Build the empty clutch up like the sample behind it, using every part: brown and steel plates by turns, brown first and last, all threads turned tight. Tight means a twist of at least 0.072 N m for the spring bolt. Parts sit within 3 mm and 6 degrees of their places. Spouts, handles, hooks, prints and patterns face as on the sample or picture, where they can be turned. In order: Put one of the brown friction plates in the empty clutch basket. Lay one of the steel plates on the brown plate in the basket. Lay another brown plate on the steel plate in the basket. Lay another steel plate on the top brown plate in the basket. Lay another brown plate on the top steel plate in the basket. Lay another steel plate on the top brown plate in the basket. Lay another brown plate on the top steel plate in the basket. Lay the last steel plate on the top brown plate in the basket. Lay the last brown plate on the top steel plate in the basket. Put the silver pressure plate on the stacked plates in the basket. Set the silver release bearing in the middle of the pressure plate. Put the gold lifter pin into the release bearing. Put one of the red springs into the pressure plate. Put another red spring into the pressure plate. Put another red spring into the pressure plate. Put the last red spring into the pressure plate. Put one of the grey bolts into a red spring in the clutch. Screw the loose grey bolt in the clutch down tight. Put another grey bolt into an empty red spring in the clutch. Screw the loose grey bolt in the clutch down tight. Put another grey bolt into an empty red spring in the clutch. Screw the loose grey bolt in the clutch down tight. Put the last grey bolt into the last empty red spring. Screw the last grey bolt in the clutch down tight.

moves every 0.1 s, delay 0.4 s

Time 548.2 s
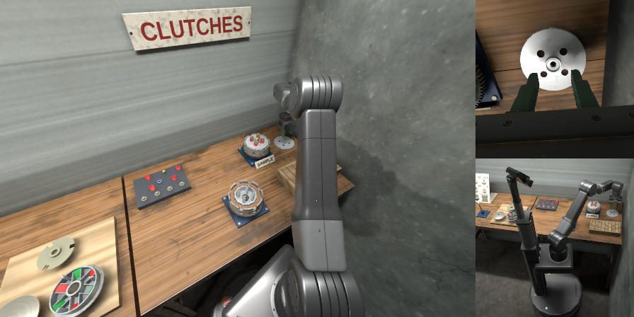C545 R561641436500600500590500544042e541548352 E550545

R499515498
R500510498
R500506499
R500502499
hold
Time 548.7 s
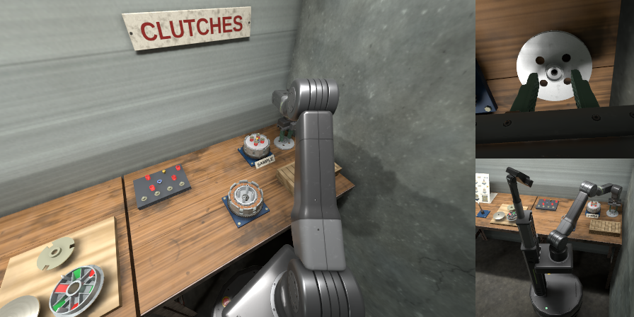C545 R560649436500600500590500544042e541551354 E550545

R500498499500500500460
R500499499500500500460
R500499499500500500460
R500499498
hold
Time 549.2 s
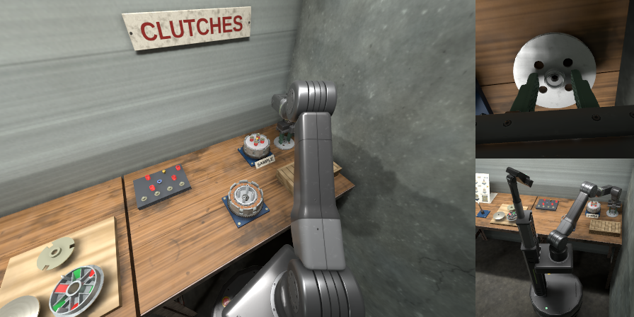C545 R560653436500600500590500544042e541552355 E550545

R500499499500500500473
hold
hold
hold
hold
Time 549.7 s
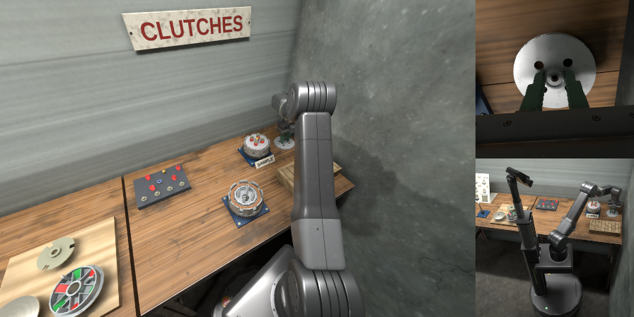C545 R560653436500600500590500544026e541552355 E550545

hold
R500490498
R500479498
R499461498
R498448497
R494447489
R489455479
R481467467
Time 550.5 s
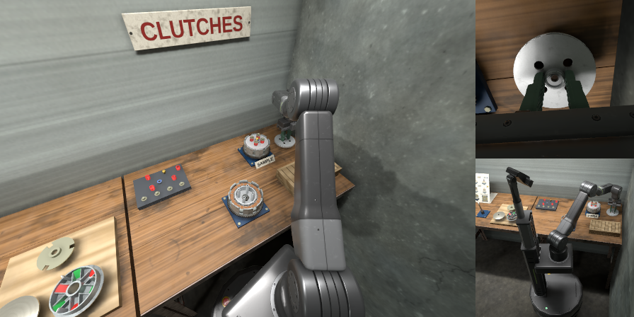C545 R560647436500600500590500544026e541551354 E550545

R475478457500499500500
R470485449
R469489446
R468491445
R468493445
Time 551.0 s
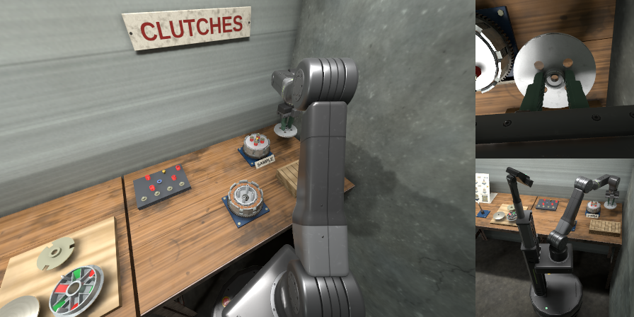C545 R553624425500600500590500544026e538536341 E550545

R468495445500499501500
R468497445
R468499445
R468501445499499500500
R468504445
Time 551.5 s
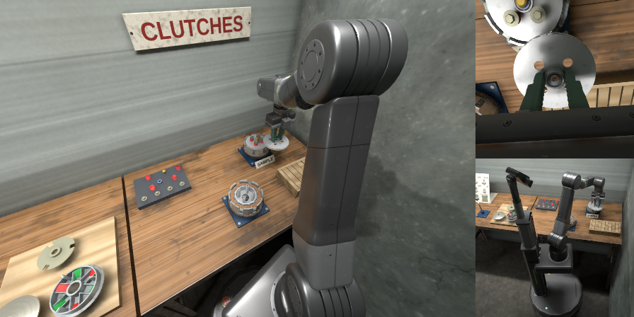C545 R536619397500600500590500545026e532519317 E550545

R468506446
R468507446
R469507447
R473508454500499501500
R479508465
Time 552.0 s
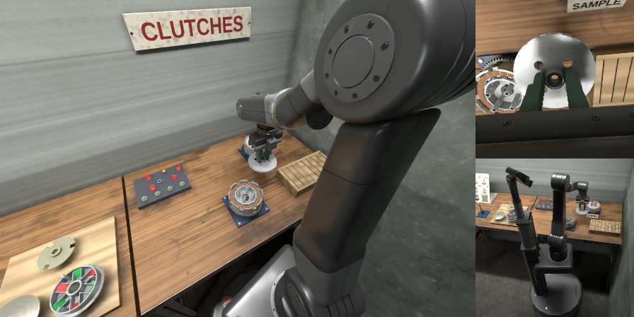C545 R518620367500600500589500546026e529510294 E550545

R487507479
R494505490
R498502497
R500500499
hold
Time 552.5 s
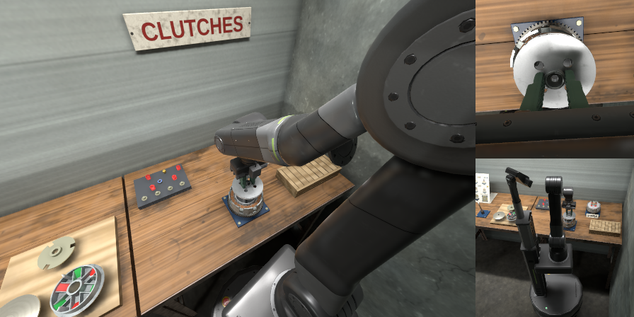C545 R503625344500600501588500547026e531507278 E550545

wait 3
R501499500
hold
R502500500
hold
R501499500
hold
R501500500
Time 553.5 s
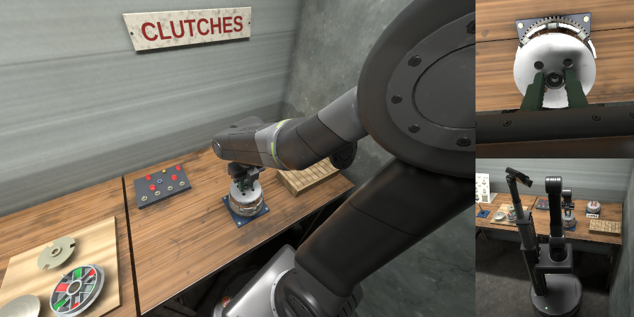C545 R502626343500600500588500547026e531507278 E550545

R501502500
R501505500499500499500
R501507500
R501508500
R502509499
R501511499
R501511500
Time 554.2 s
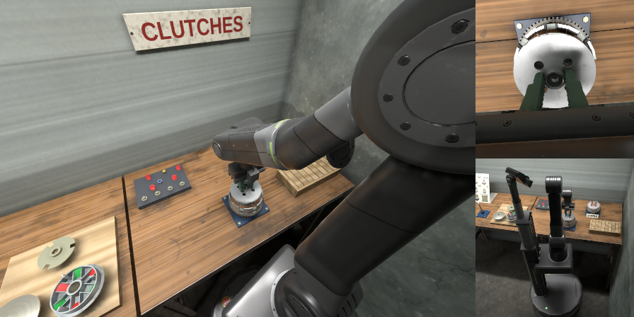C545 R502627343500600500588500547026e529507279 E550545

R501508500
R501506499500500500510
R501503499500500500508
hold
hold
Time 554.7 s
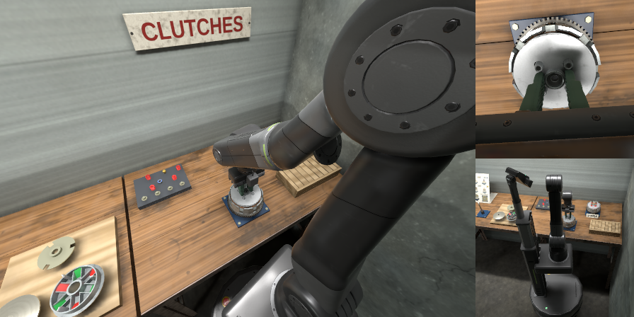C545 R503633343501600499588500547026e527508283 E550545

R501499500
hold
hold
hold
R501491499
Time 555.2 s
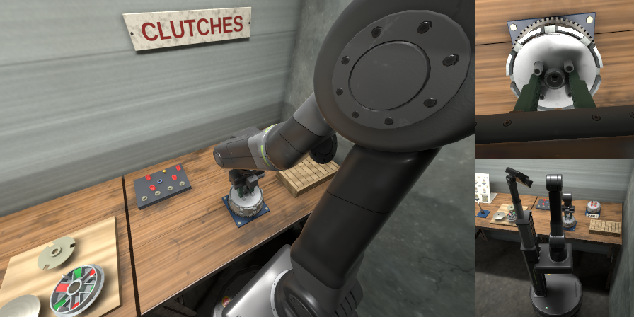C545 R503635343501600499588500547035e526508284 E550545

R500481499501500501500
R496469501
R490463503500500500496
R478472506500500500500
R465486510
R452501514
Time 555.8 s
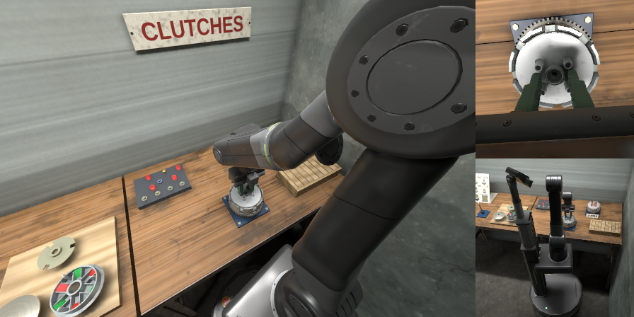C545 R503631343500600500588500547034e528508281 E550545

R444511516
R441516516
R441516517
R440516517
R440516517
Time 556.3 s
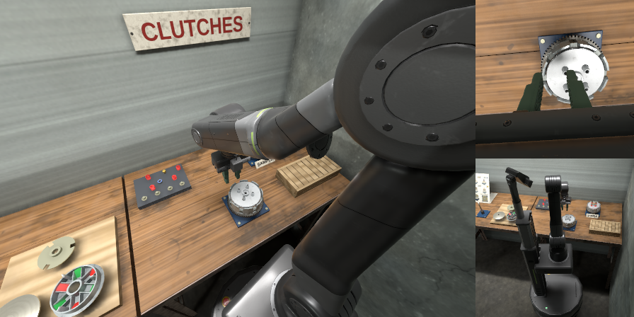C545 R487620348500600500588500547030e525508282 E550545

R441516517
R441516517
R440516517
R441516517
R445515516
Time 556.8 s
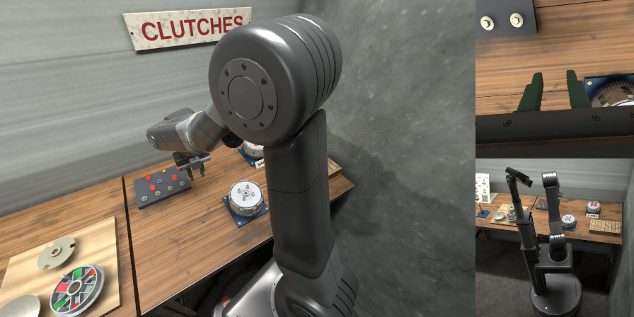C545 R455628357501600500588499547030e502517297 E550545

R452515514
R468512509
R485508505
R496503502
R500500501
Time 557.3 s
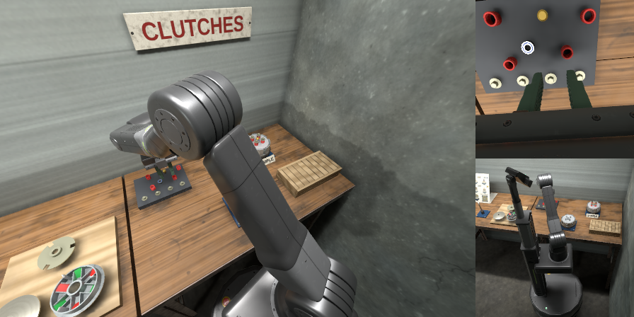C545 R423637367501600500589499547030e479534308 E550545

hold
hold
hold
hold
R502499500
hold
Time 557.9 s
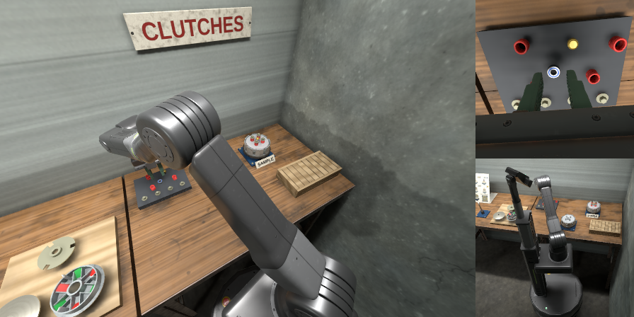C545 R413641370500600500588500547030e472541311 E550545

R502499500
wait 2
R501501499
R501504498
R501509497
R501512497
R502513497
R502511498
R501507499
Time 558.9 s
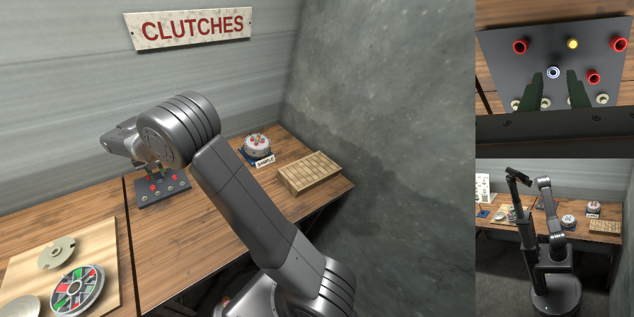C545 R413642369500600500588500547030e472541311 E550545

R501503500
hold
hold
R501499500500500500470
hold
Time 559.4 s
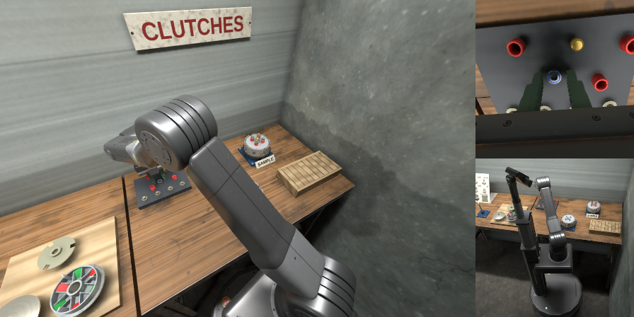C545 R413648368500600500589500547030e471543311 E550545

hold
hold
hold
hold
hold
hold
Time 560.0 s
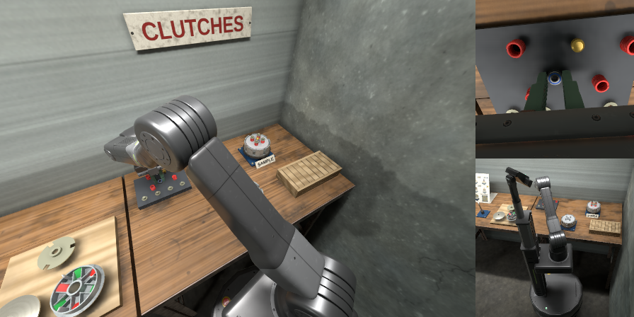C545 R413649368500600500588500547019e471543312 E550545

R502494499
R504488499
R511481497
R521477495
R534476491
R546479488
R554482486
R557483484
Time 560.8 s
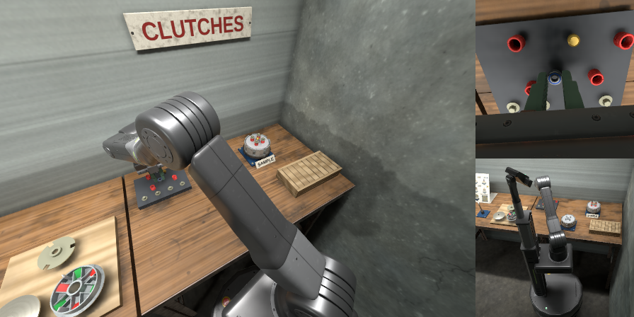C545 R415644368500600500588500547019e473540310 E550545

R558484484
R559485484
R559485484
R558484485
R558484485
